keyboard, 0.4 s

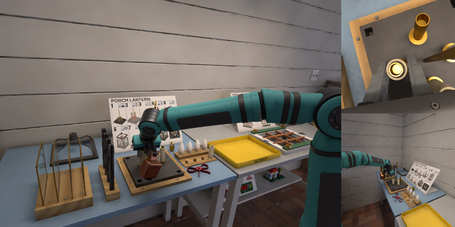R -89 457 783, -18 87 46, 93 -1 37, 28. Base. Camera 555, 2 31 95, 100 -7 0

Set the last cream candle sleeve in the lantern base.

> r2 s1 z13
